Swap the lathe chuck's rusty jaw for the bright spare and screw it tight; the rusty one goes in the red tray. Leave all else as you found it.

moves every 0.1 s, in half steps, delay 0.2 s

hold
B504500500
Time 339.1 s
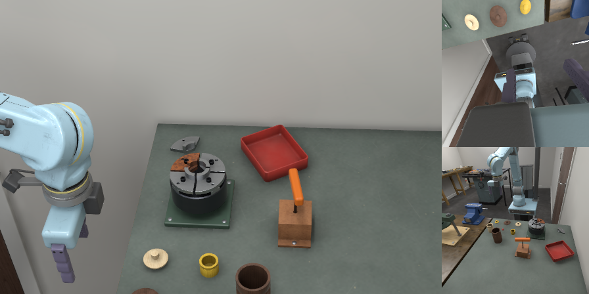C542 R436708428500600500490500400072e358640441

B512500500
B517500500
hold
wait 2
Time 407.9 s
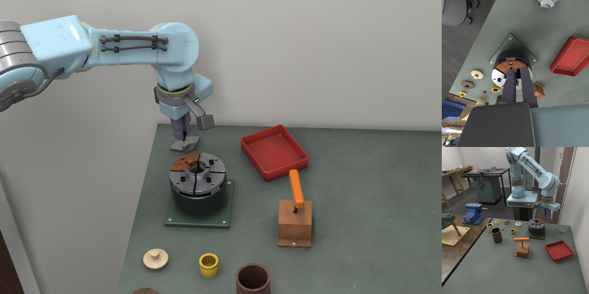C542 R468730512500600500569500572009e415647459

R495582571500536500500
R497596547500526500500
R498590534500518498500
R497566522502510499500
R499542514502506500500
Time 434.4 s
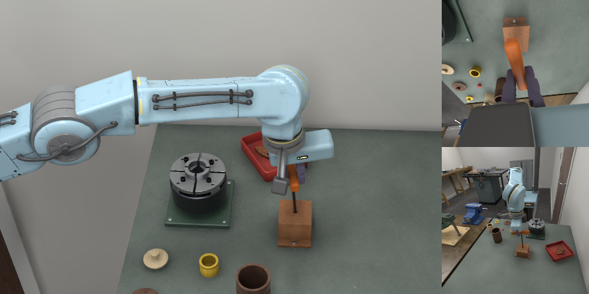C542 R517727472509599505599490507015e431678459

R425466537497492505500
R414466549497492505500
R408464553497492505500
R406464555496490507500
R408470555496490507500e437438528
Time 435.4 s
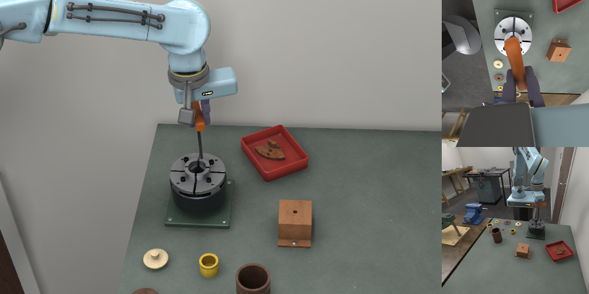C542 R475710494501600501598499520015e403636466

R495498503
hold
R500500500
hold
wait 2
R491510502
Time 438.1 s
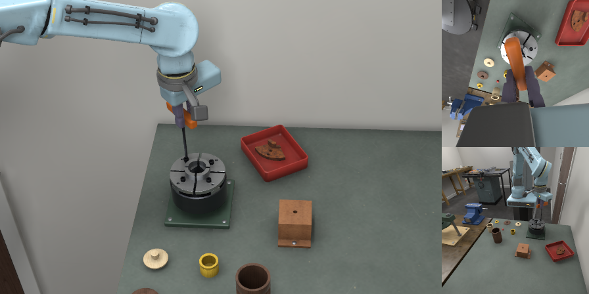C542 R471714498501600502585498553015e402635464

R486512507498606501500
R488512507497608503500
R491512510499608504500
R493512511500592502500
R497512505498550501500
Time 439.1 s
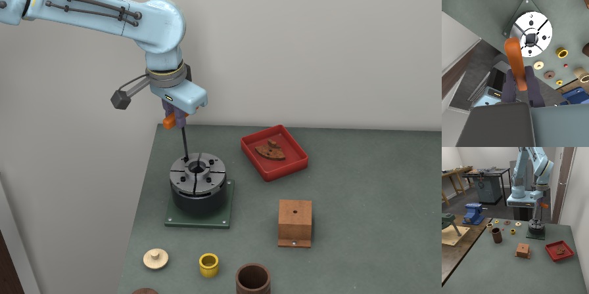C542 R467714501502600501573499431015e394633476

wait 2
R500504498
R500496498
R499494496
R497494497
R498498500
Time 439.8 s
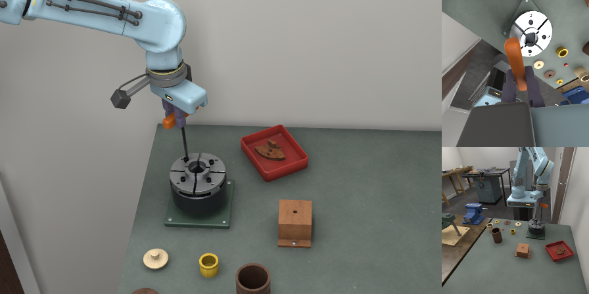C542 R467714501502600500572499431015e394633476

R502502500
R501506502
R501506502
R501506502
R504506501
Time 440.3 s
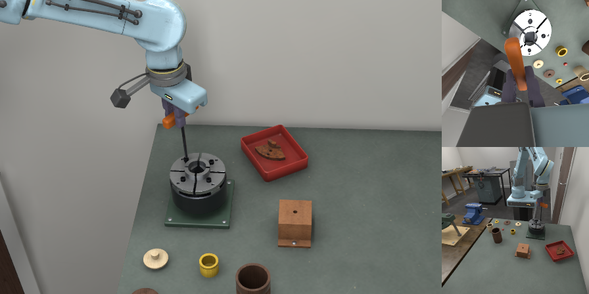C542 R467714500501600500572499431015e394633476

R502508500
R500510498500492500500
R501510494500458500500
R506510491500420500500
R511510490500400500500
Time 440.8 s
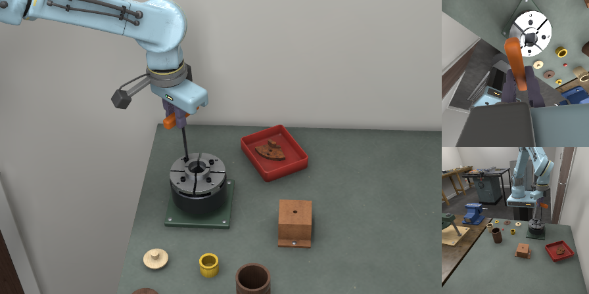C542 R467714501502600500574499432015e395633476

R510510492502412500500
R502510500502482500500
R494510509500560500500e490500524
R491510512500598500500e484500539
R492510515500610502500
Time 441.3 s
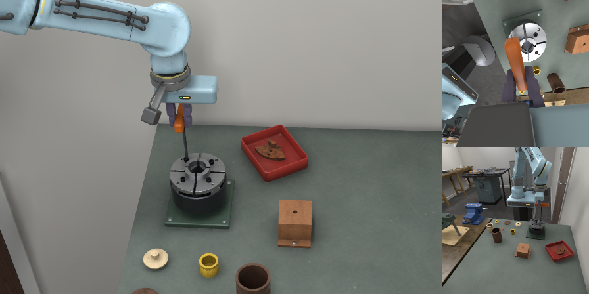C542 R468714498501600501599499485015e398633470

R497510514501612502500
R499512514500612502500
R500512515499612504500
R505512514499612504500
R504512509500586502500
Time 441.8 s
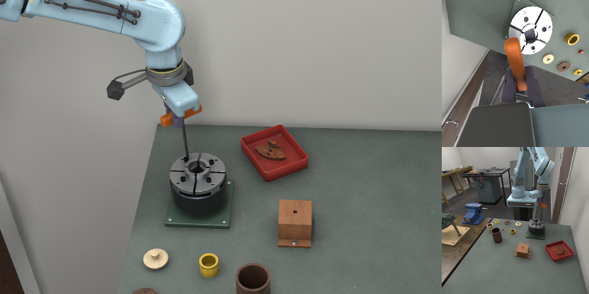C542 R467715502503600500541499409015e393633480

R501512502500540502500
hold
hold
hold
hold
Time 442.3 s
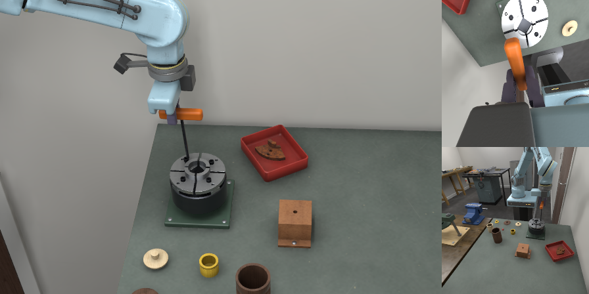C542 R467715504502600499483500401015e392636486

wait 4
R500502498
R500496498
R498492500
hold
R498498500
R500504498
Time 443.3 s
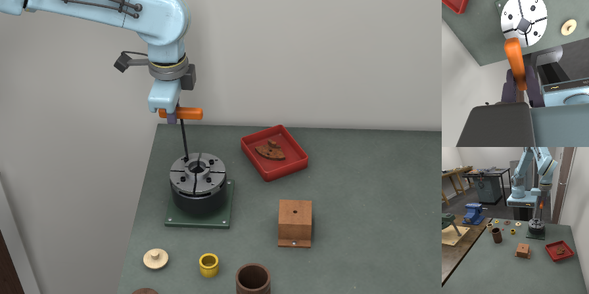C542 R467714504501600499483499401015e392636485

R502504499
R502506499
R502506499
R502506500
R502506500
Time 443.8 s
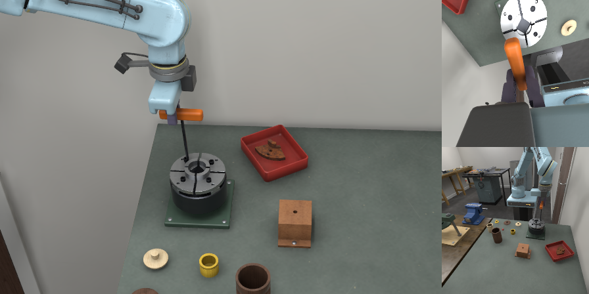C542 R468715504501600499483499401015e392636485

R500508500500494500500
R497508495500458500500
R496508491500420500500e503492478
R497508487500400500500
R499508489500412498500
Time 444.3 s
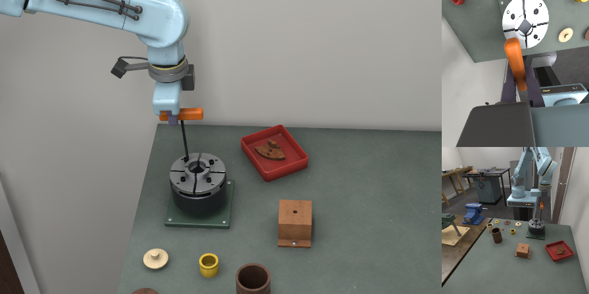C542 R467715503501600499505499400015e393635484

R502508499500486498500
R504508509500566500500
R506508516500604502500
R507508514500614500500
R509510513500616500500
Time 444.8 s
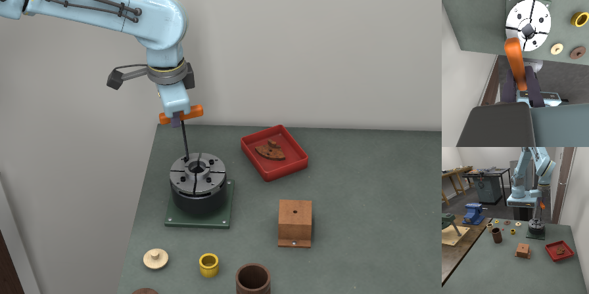C542 R467715503501600499516499401015e393634481

R512512509500614502500e501528548
R515512506501618502500e505532547
R515512506501612502500e504532540
R510512502501572502500
R502512500500528502500
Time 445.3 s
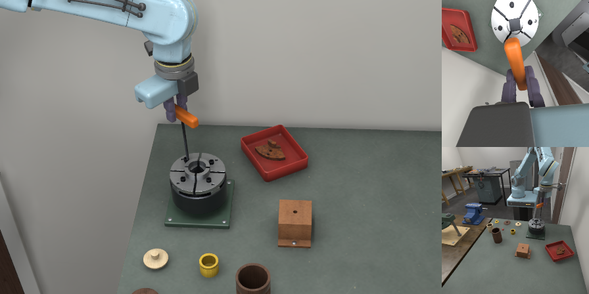C542 R470715505501600499420500440015e392640493

R500510500
hold
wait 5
R498502500
R498496500
R497492503
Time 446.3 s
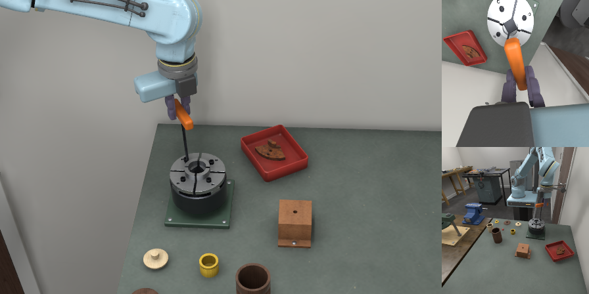C542 R471715505500600498409500459015e393642496

R499492506
R500498502
R500504498
R500506498
R500506498
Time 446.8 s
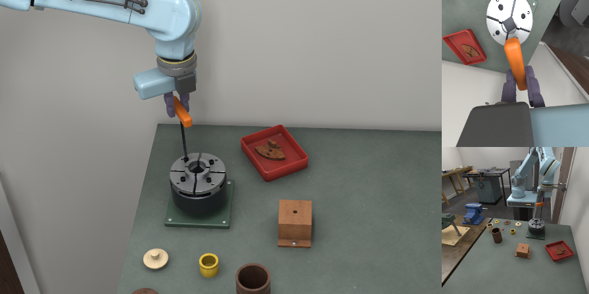C542 R471714506499600498409499459015e392642496

R500506498
R501506496
R500506498
R500508500500492500500
R494508500500458500500
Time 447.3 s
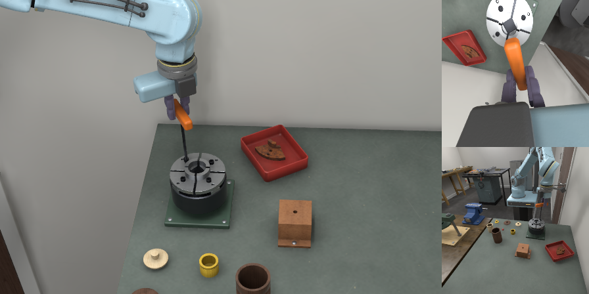C542 R471715505500600499409499459015e393642496

R490508498500420500500
R489508495500402500500
R491508494500414500500
R500508498500486500500
R510508502500570500500
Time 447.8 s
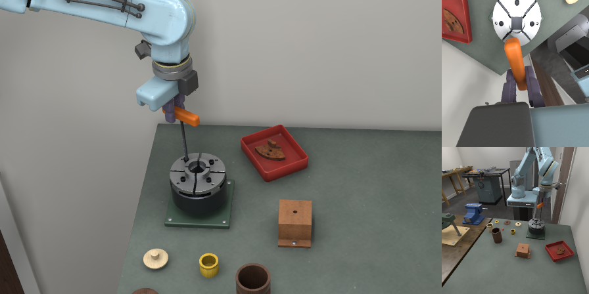C542 R468715505500600499446499416015e392639491

R515508506498608500500
R516508502498614500500e501534544
R515510498500614500500e504534542
R516510496500616500500e505534538
R513510491502618500500e506534534
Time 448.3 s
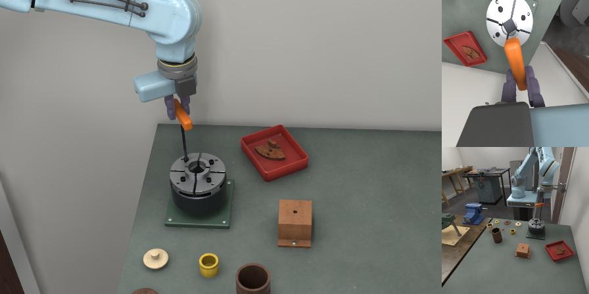C542 R471715505500600499404499471015e393642495

R511510490502610500500e505532530
R506510493500566500500
R502510499500524500500
hold
hold
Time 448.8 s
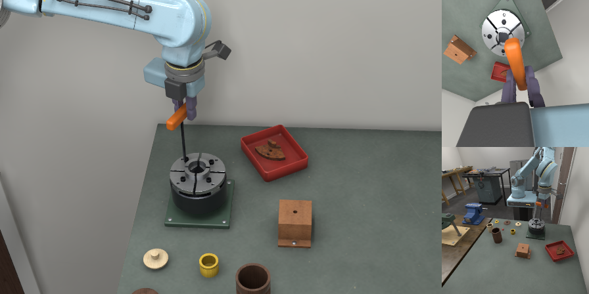C542 R474715503499600500414499552015e394650503

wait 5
R500502502500496500500
R500492502500488500500
R500478502500478500500
R499470498500466500500
R499480496500444500500
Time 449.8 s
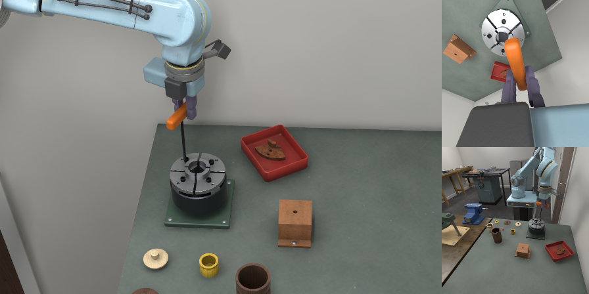C542 R474714504499600500413499549015e394649503

R500492494502422500500
R500498494502408500500
R498498493500406498500
R497498495500404498500
R499498496500402500500
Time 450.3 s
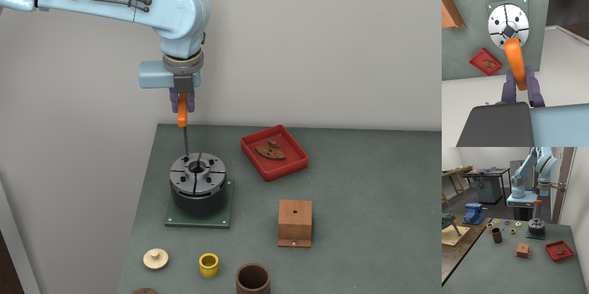C542 R474710502499600500400499491015e394643495

R500498494500402500500
R498498493500402498500
R498498493500402498500
R500498494500402500500e506490475
R500498494500402500500
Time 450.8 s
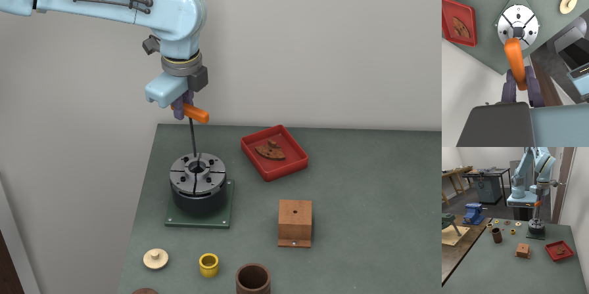C542 R473709501500600500447500415015e395638486

R498498493500402498500
R498498493500402498500
R500498494500402498500
R500498494500402498500
R498498493500402498500
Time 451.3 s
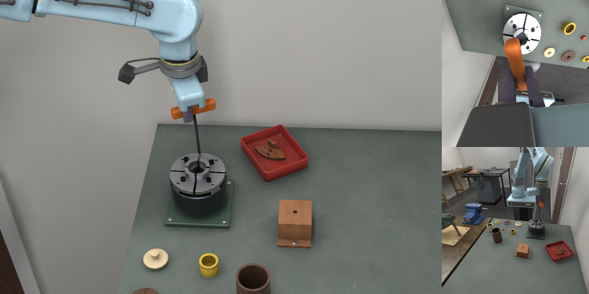C542 R473709499500600500528500404015e397635478

R497500495500400498500
R499498496500404500500
R500498494500412500500e505498481
R500498494500426498500
R499498498500444498500
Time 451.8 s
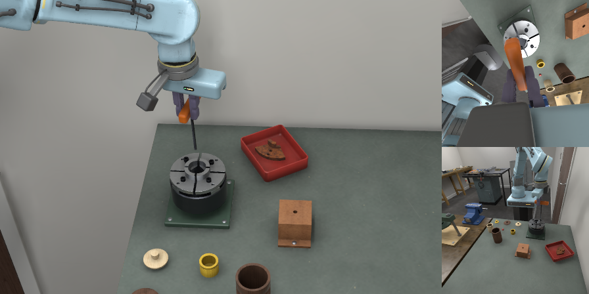C542 R472709498500600500597500475015e399634470

R499500498500464500500
R500500498500482500500
R500500498500494500500
hold
hold
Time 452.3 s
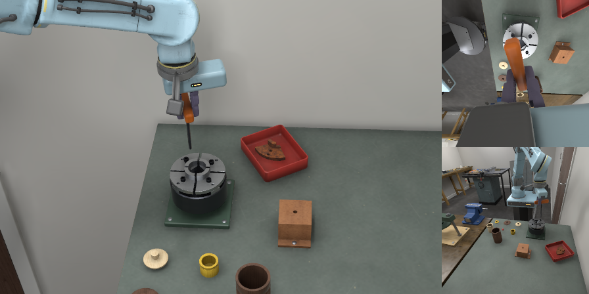C542 R472708497501600501598499521015e399634467

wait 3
R490512500496500499500
R480524497494500499500
R484524500
R495514503498500500500
R500510506
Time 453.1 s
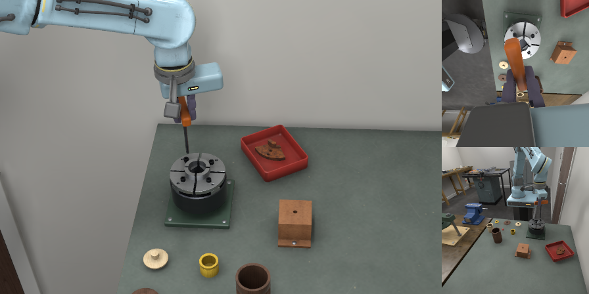C542 R470711497501600498598499521015e398633467

R500508506
R501508504
R501506504
R499504504
R500504502
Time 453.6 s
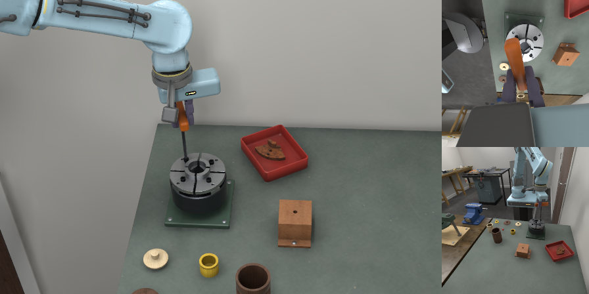C542 R470714497501600498598499521015e399634468

R500504500
R502504499500492500500
R507504498500458500500
R513500499500420500500
R514500501500402500500
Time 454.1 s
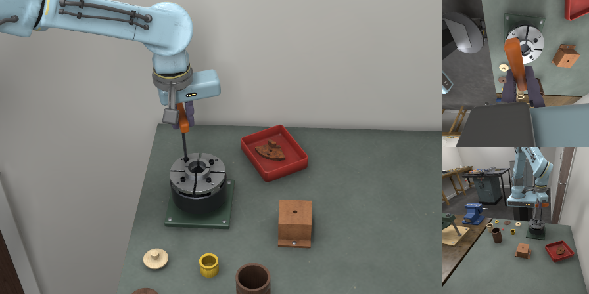C542 R470715498501600498597499524015e399634469

R514500503502414499500
R502500500502488499500
R492500498502564500500
R486500499500600500500
R484500500500610500500e475490535
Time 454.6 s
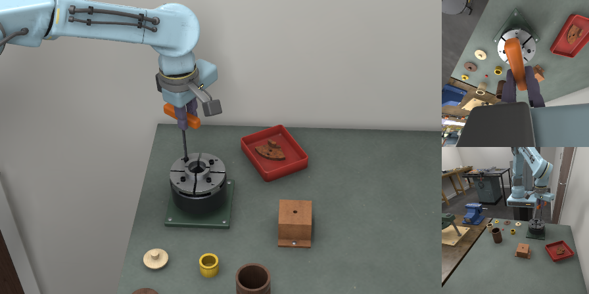C542 R472716498502600499567500574015e403636464

R484502504498612500500e476492537
R485502509498608501500e484498533
R487502509500608502500e486500532
R489504512500610500500
R493502511500584500500
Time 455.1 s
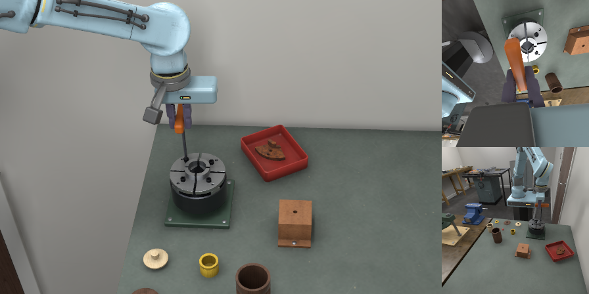C542 R468716499500600498599499483015e397634472

R497502505500538502500
R500502502500510502500
hold
hold
R499504506500544502500
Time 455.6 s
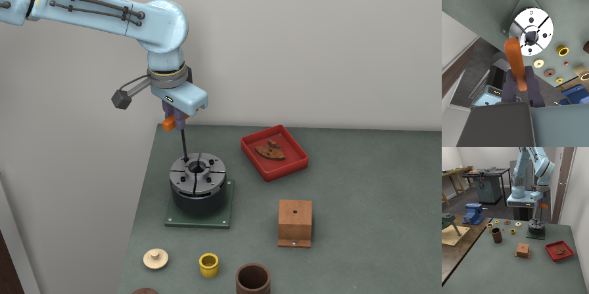C542 R467716501499600498572499431015e395634477

R499506512500590502500
R500506516500606502500
R504506516500608502500
R507506514500610502500
R509506513500608502500e496520540
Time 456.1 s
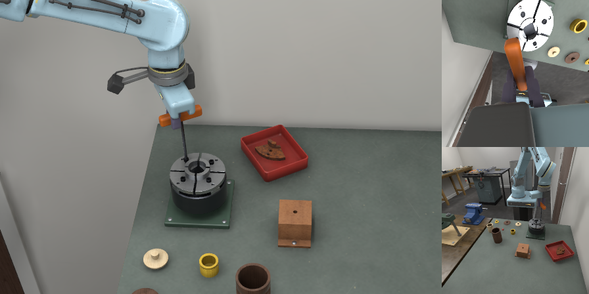C542 R466716502499600498537499407015e394635482

R512506511501610502500e498524541
R514506510500608502500
R515506506500610500500
R516506502502608500500
R515506498502610500500
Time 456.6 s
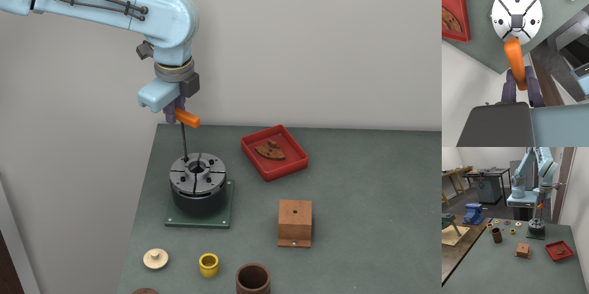C542 R469716506498600501431499427015e393640492

R516506496500610502500
R514506493500610502500
R513506491500610500500
R509506488500608500500e497530538
R507506487500610500500e496534540
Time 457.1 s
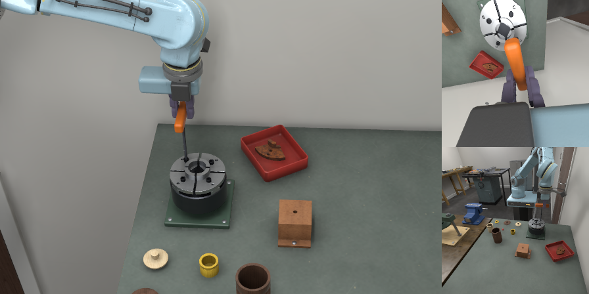C542 R473716505499600502402499521015e394647500

R504506484500608500500
R501506486500602500500
R500506492500564500500
hold
hold
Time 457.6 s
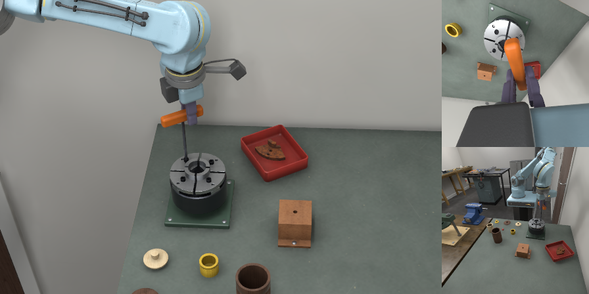C542 R475716501502600502466499594015e393654508

hold
hold
R500494500500494500500
R500486502500480500500
R500486508500442500500
R499494514500406500500
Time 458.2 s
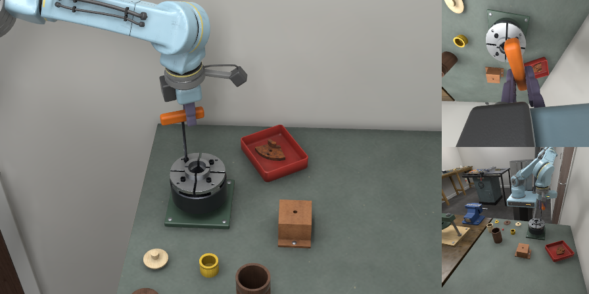C542 R475715501502600501474499596015e393655509

R496498516500388500500
R492498515500384500500
R490498514500386500500
R487498511500388500500e499476473
R486500507500388500500e499478473
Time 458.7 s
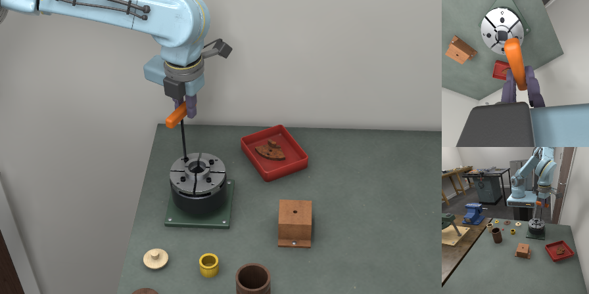C542 R474714504500600502410499545015e393647501

R484500504500386500500e500476469
R484500500500386500500e498476467
R483500496500386500500e499476465
R485500494500386500500e500478465
R488498491500386500500e500480465
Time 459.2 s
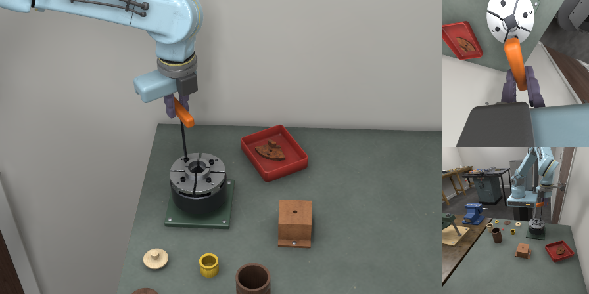C542 R470714506498600501419499441015e393640492

R488500489500386500500e500482465
R491498485500388500500e502484466
R496500484500386500500e505486464
R500500484500384498500e505488464
R502500484500388498500e506492467
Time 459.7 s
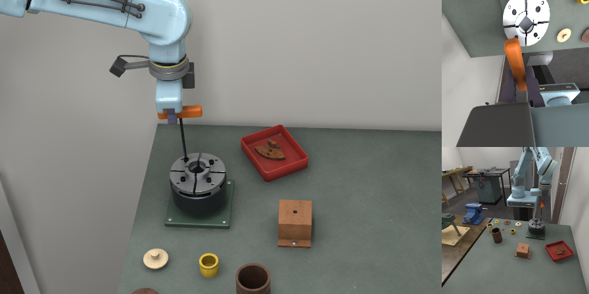C542 R466714503497600498514499401015e394635483

R504498484500390500500e508494467
R508498485500392500500
R513500489500392500500
R515500491500390500500
R516500496502392500500
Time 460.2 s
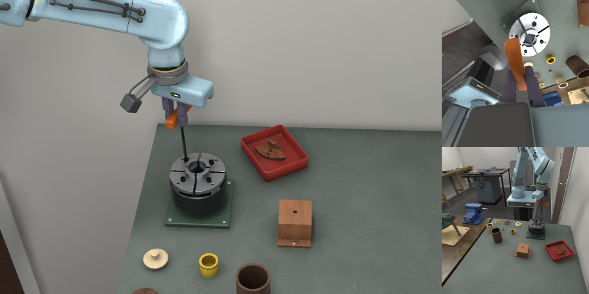C542 R467713499500600497593499464015e396633473

R515500498502392500500
R515500500500394500500
R512506501500420498500
R506520501502462500500
R500522500
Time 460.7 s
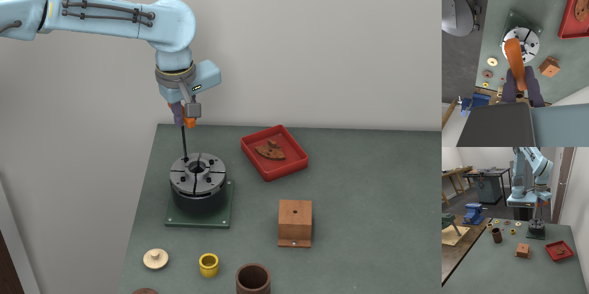C542 R471713498502600498579500561015e401635465

R500510502500500500500
hold
hold
hold
R492506498500546500500
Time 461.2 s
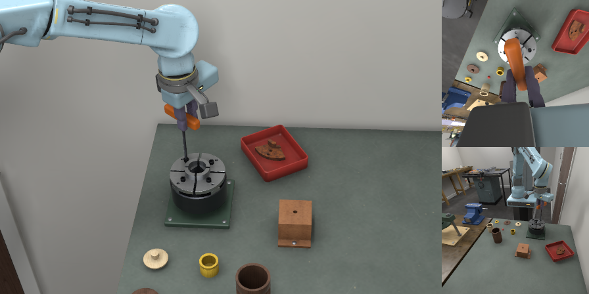C542 R472716498502600499567499574015e403636464

R486506499500592500500
R483506502500610502500e479492536
R484506504500612502500
R484506508498612501500
R485506511500610502500
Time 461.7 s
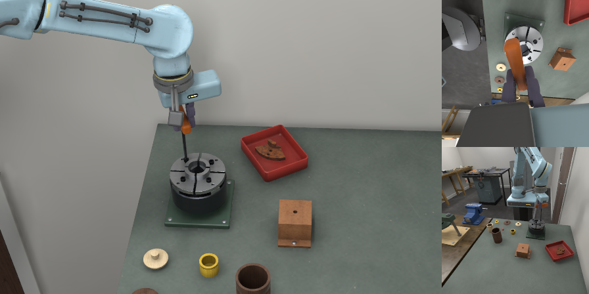C542 R470716498501600498598499519015e400634468

R488506514500612502500
R492504515500612502500
R496504517500616502500
R498504518500616502500
R502504517500616500500
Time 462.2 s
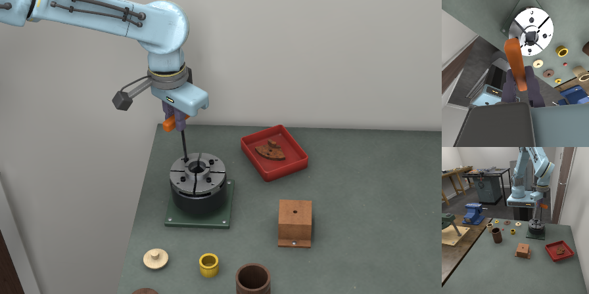C542 R466716501499600498566499424015e396634477

R506504516500616500500e493516544
R509504515500616502500
R512504511500618502500
R515504508500618500500
R516504504500616500500
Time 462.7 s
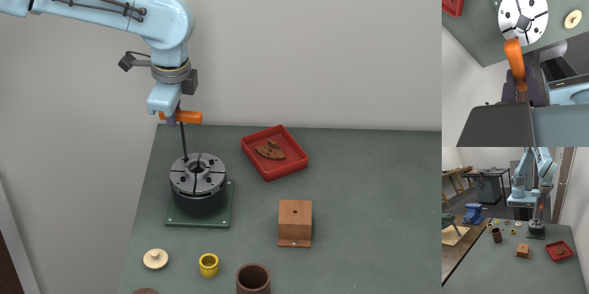C542 R468716505497600500464499407015e394637487

R518504502500618502500
R517504498500618502500
R516504494498618500500e498532543
R515504491498618500500e498534543
R513504489498618501500e499532539
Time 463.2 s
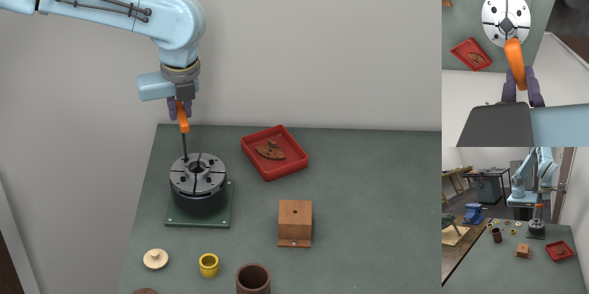C542 R472716506499600503401499489015e394643496

R510504484500618502500e499532537
R506504483500616500500
R502504482498616500500
R501498488498582500500
R499488496498530500500
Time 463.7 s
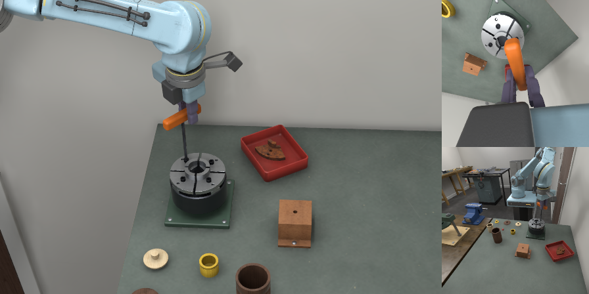C542 R475716502501600503444499583015e393652506

R499484504500470500500
R499488512500420500500
R498494516500394500500
R494498517500388500500
R488498514500386498500
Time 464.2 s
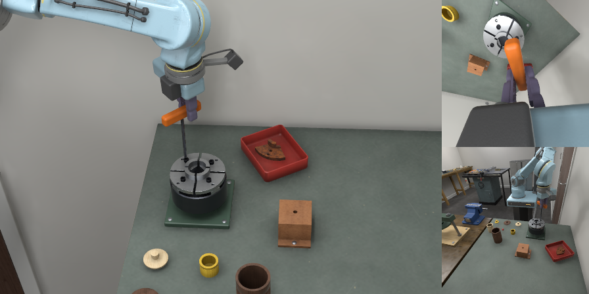C542 R475714503501600502432499573015e393651506

R487498511500386498500
R486498507500386500500e501478471
R484500504500386500500
R483500502500386500500
R483500496500386500500
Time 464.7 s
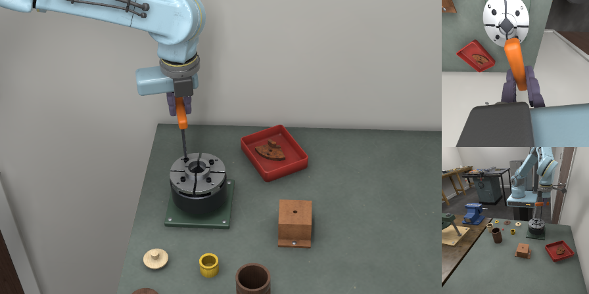C542 R471714506499600502404499474015e393643496

R485500494500384500500
R485500492500386500500
R488498489500386500500
R491498485500388498500
R496500484500386498500e501486469
